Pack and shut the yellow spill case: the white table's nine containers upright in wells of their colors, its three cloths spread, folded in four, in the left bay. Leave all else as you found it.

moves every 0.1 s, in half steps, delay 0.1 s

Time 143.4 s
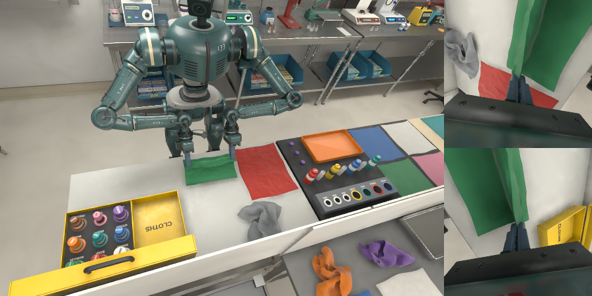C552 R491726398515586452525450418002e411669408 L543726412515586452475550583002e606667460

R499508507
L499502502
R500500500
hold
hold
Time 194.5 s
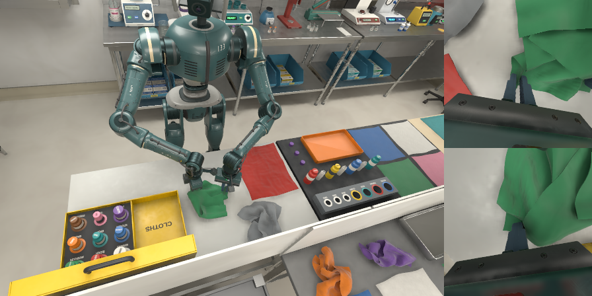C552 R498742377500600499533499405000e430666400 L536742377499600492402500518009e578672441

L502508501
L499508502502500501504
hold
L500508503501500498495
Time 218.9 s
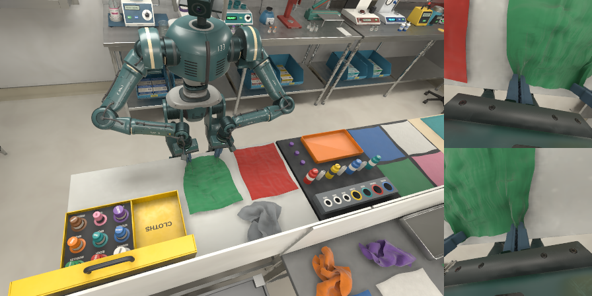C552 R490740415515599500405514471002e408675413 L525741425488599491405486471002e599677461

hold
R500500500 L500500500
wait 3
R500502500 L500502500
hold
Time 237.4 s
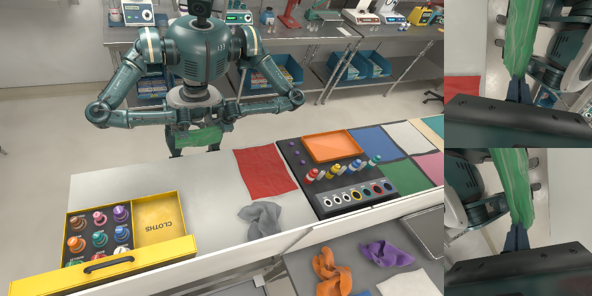C552 R477712435487590541526543414002e410661404 L527712450487590541474457586002e604661453

R500516503 L500516503
R500510500 L500510500
hold
hold
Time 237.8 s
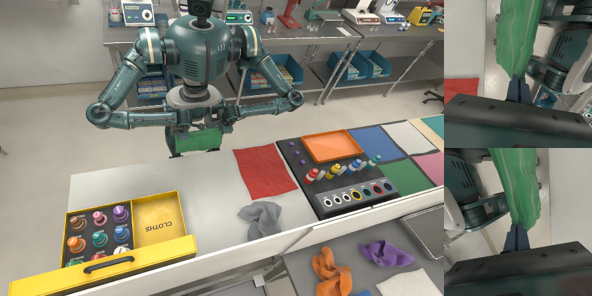C552 R477715435487590541526543414002e410662405 L527715450487590542474456586002e603662454

hold
hold
hold
hold
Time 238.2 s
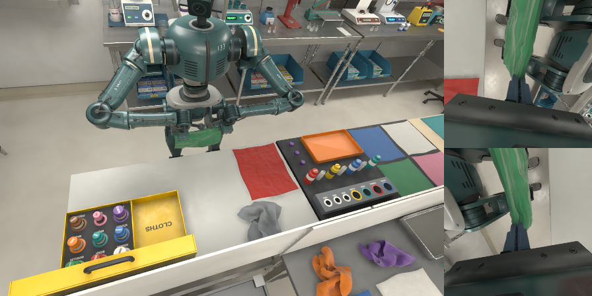C552 R477715435487590541526543414002e410662405 L527715450487590542474457586002e603662454

hold
hold
hold
hold
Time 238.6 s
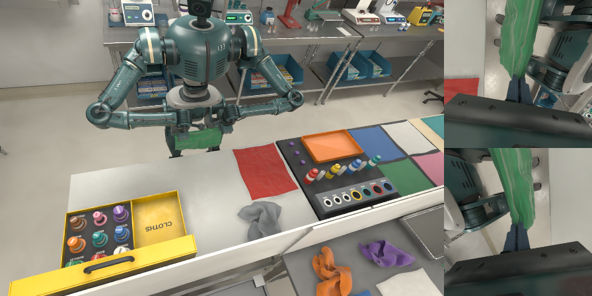C552 R477715435487590541526543414002e410662405 L527715450487590542474457586002e603662454

hold
hold
hold
hold
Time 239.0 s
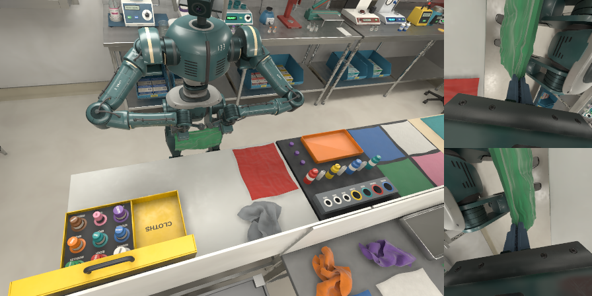C552 R477715435487590541526543414002e410662405 L527715450487590542474457586002e603662454

hold
hold
hold
hold
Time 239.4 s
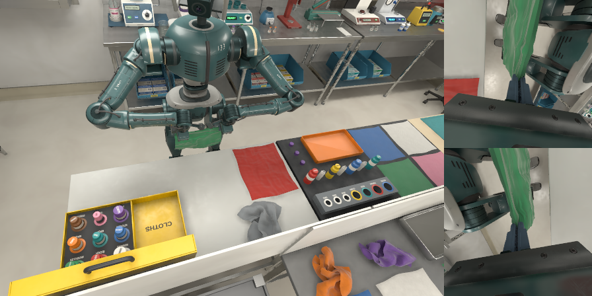C552 R477715435487590541526543414002e410662405 L527715450487590542474457586002e603662454

hold
hold
hold
hold
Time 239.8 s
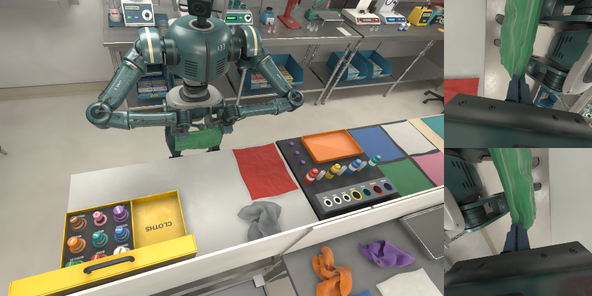C552 R477715435487590541526543414002e410662405 L527715450487590542474457586002e603662454

hold
hold
R503506490 L503506490
R507510480 L505512478
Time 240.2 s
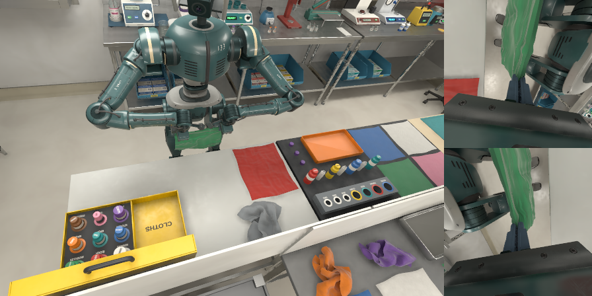C552 R477715435487590541526543414002e410662405 L527715450487590542474457586002e603662454

R510516467501500498500 L508518465
R513522456 L511520457e495496490
R516524453 L512522452e493496489
R516522453 L512522452e492498491
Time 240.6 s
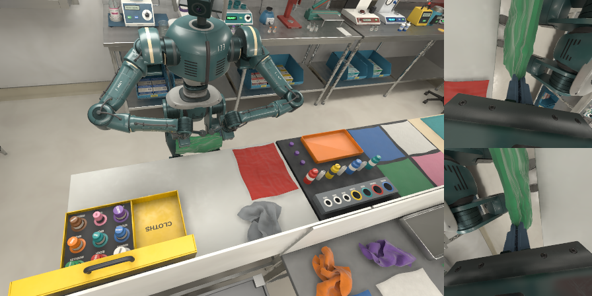C552 R480719428487590542526544414002e411663404 L529719442488590542474456586002e603662452

R516522453 L513522454
R515524455 L513524454
R515524455 L513524454
R516522453 L513522454
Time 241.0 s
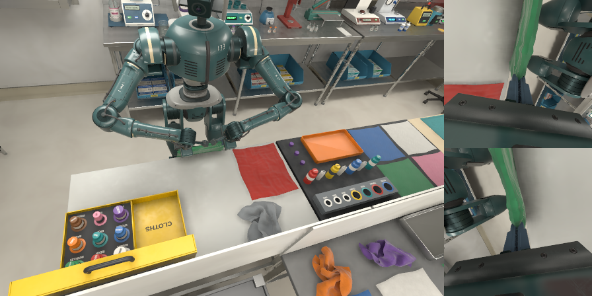C552 R482723419487590542526544414002e416664403 L531723433488590542474457586002e600662450

R516522453 L513522454
R515522455498500499500 L512522455497500500500
R515524455e523498491 L510522454
R515524455496500499500 L512522452497500500500
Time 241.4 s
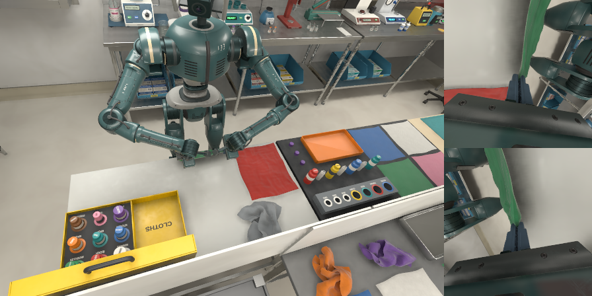C552 R486729407488590541527543414002e421665402 L535729422488590541474457587002e597663448

R515522455 L514522452
R513520454 L514522452497500500500
R516520453498500499500 L513520454
R516518453 L514518452497500497500
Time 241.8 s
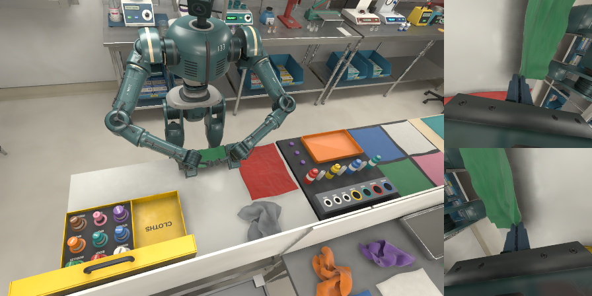C552 R489733397488591540527542413002e427665400 L538734412488591540474459587002e593664445

R514518452 L513516451
R514518452498500499500 L513516451
R516516453 L513516451497500500500
R515514455497500500500 L513516454
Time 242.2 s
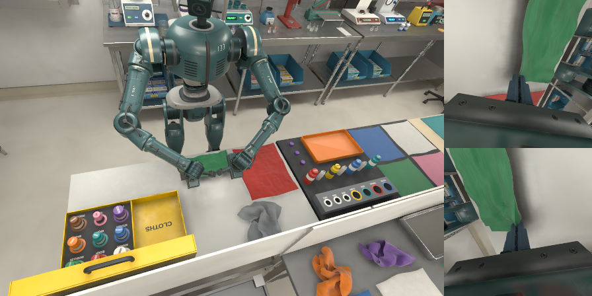C552 R492737387489591539527541413002e434666399 L541737401489591539473460588002e586665441

R511512465 L510512464
R508508475 L507508477
R503504487 L503502487
L501500496
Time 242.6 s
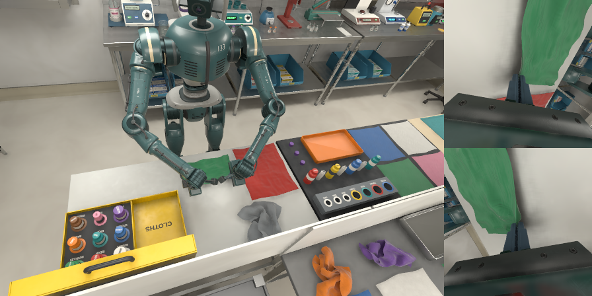C552 R495739380488592538527540412002e441666399 L543740395489592538474460588002e580665438

hold
hold
R500500500500500500522 L500500500500500500522
hold
hold
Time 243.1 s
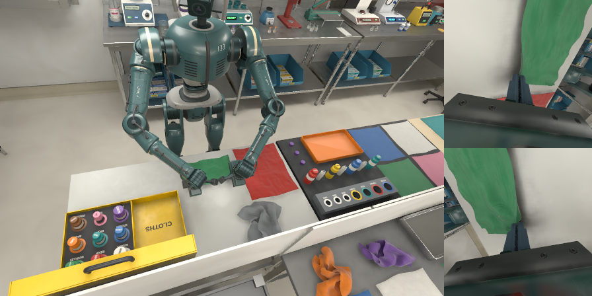C552 R495740380488592538527540412004e442666399 L543740394489592537474461588004e579665438

hold
hold
hold
hold
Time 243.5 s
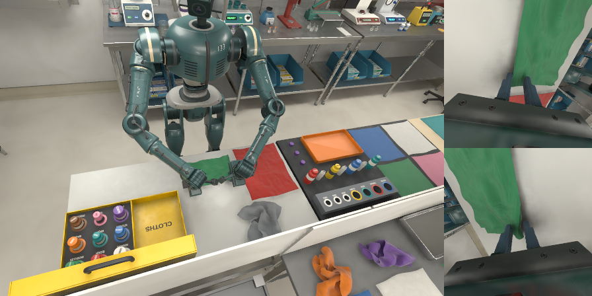C552 R495740380488592538527540412024e442666399 L543740394489592538474461588024e579665438

hold
R501500493494500498500 L502500494494500498500e508490499
R503498484485500496500 L504500485487500497500
R506496474478500492500 L509498477478500495500
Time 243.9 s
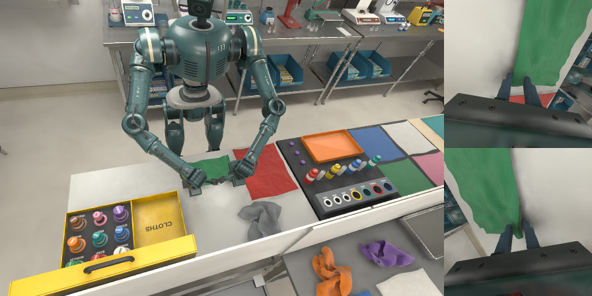C552 R495740379489593535527537411024e441666399 L543740393490593535473464589024e580664438

R509496468474500491500 L513498469472498492500
R507492467471500491500 L514494468471498491500
R505486470471500491500e471482494 L513486472471500491500
R501474480477500493500 L511474483477500493500
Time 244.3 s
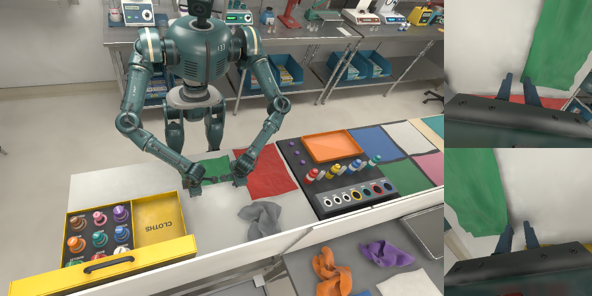C552 R496738372495599516529516406024e436665398 L546738387495599515471484594024e585662439

R495464490485500496500 L508464496485500496500
R493458499490500497500 L506458502490500497500
R492456501491500498500 L506456505493500496500
R493456502493500499500 L506456505494500498500
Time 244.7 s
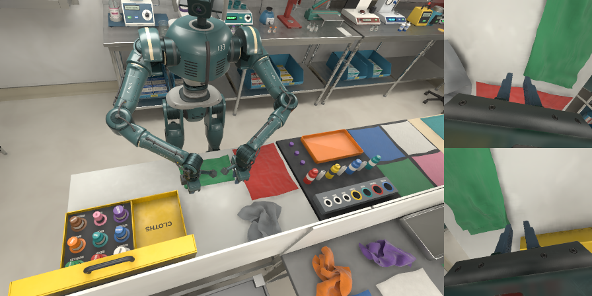C552 R496730371499600504530504405024e430660397 L548730386499600504471496596024e592658441

R493458502494500498500 L505460507496500499500
R494468500496500499500 L503468505496500499500
R496478499 L503478503496500499500e512482502
R499490502498500499500 L502490501
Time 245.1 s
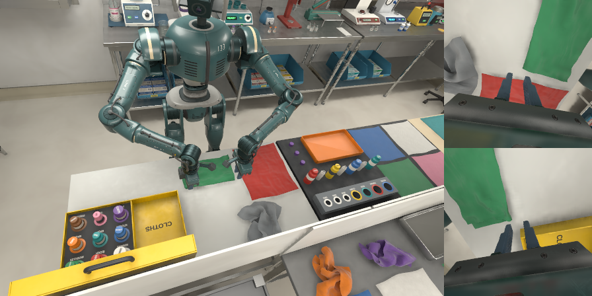C552 R494722371500600500530500404024e425656397 L548722387500600500471500596024e596654443

hold
hold
hold
R499502507500508500518 L497502500502508501518
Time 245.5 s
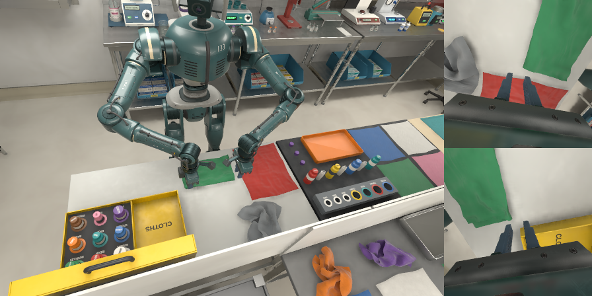C552 R494721371501600500530499405024e424656397 L549722387500600500471500596024e597652443

R500502516501516498500 L492502501502516501500
R499504526500524497500 L486504501500524503500
R500506534500532497500 L483506501500532503500
R499506538500536497500 L483506501502536504500
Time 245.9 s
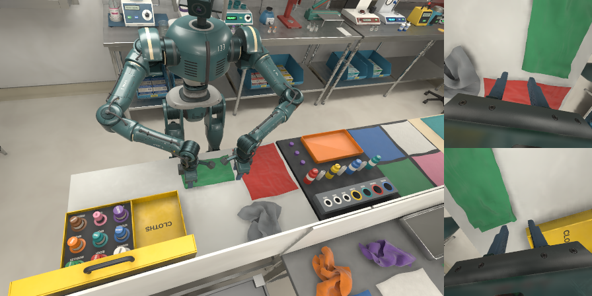C552 R494722375502600499516499401042e423657398 L546722387499600500484500599042e596653442

R497506537500536497500 L482506500502534504500
R499506536500534497500e486506507 L482506500502534504500
R500508537500534497500e486506507 L482506503502536504500
R499508538500534497500 L483506501502534504500
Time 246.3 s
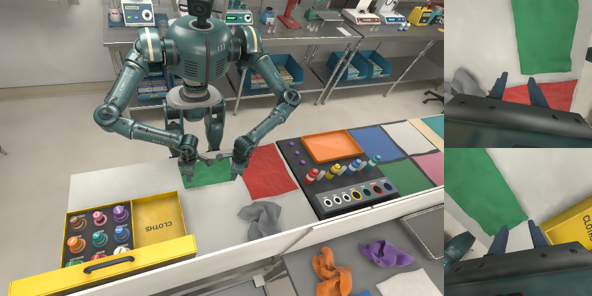C552 R494723383504600499490499401042e419659399 L543724387496600502511498599042e594653441

R497506537498536496500 L480506502502534504500
R499506536498536496500 L480506502500534503500
R499506536500534497500 L480506502500534503500
R500506534500534497500 L482508503502536504500
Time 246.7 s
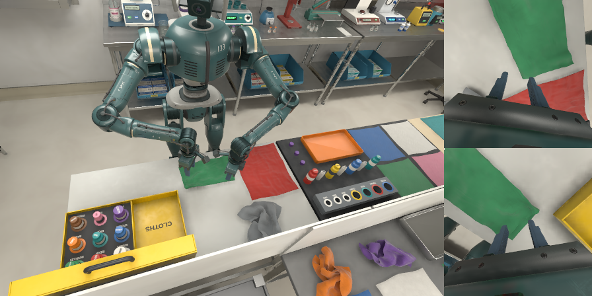C552 R493725391506600496464499407042e416662402 L538725388495600504536498593042e591654440

R501506533500536497500 L482508503502536504500
R504508532500536497500 L482508503502534504500
R508508533500534497500 L479508503502534504500
R513512537498534496500 L476512503502534504500e482500490
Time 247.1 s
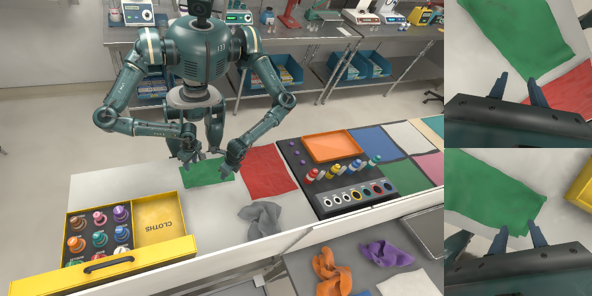C552 R494726399507600494441500420042e415666404 L534727388493600506559499580042e588655438

R522516539497536497500 L472514505500534503500
R529518540498536499500 L468514507500534503500
R531518537498536499500e537528505 L469518508502534501500
R530516536496534499500 L467520508502536501500
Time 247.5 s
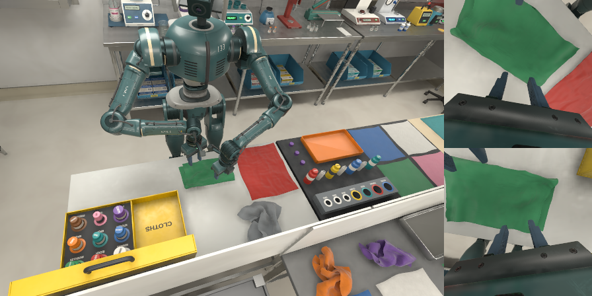C552 R499730407507599491422500438042e420672406 L528730390493599509578500562042e584656436

R530516536496534499500 L462522507502536501500
R531518534498536499500 L461522509503534503500
R530518533498534499500 L464522509502532501500
R523512525498526499500 L472516508502526501500
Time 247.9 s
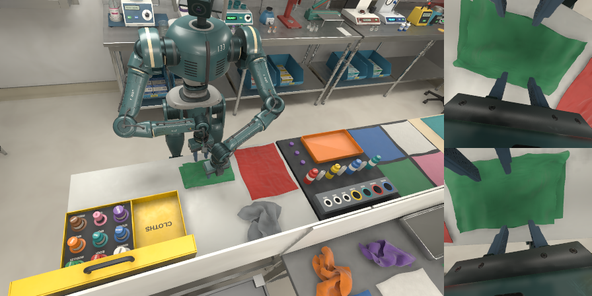C552 R506734415505599488408499461042e428679408 L520734391495599512592500540042e576659434

R514508517498518499500 L481510504502518501500
R506504508 L492504501500508500500
L497502500
hold
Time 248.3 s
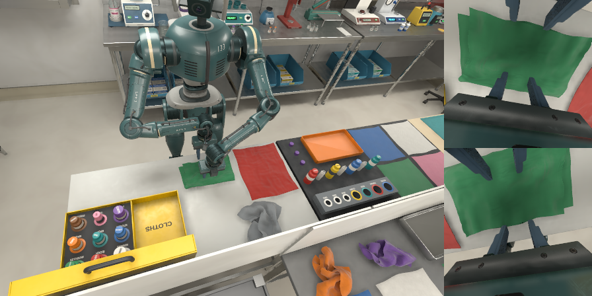C552 R508735418504599486404500471042e433683411 L516737392496599513596500529042e572660433

hold
L502504501
L502508501
L500512500
L500516500
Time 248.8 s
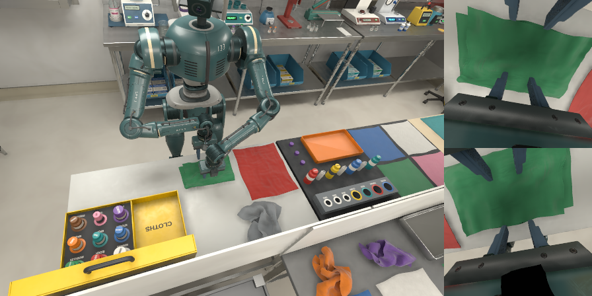C552 R508735418504599486404500471042e433683411 L517737392496599513596500529042e572661433

L501514498
L501508498
L500504500
hold
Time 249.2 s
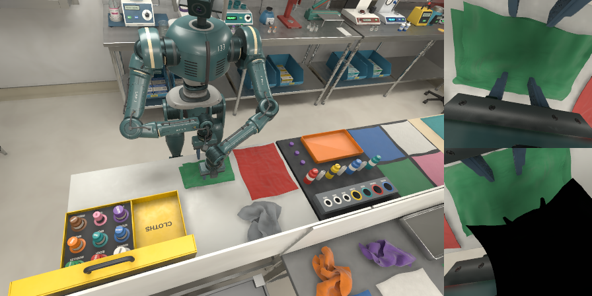C552 R508735418504599486404500471042e433683411 L517740392496599513596500529042e571662434

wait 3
L500502500
L500504500
hold
L499504502
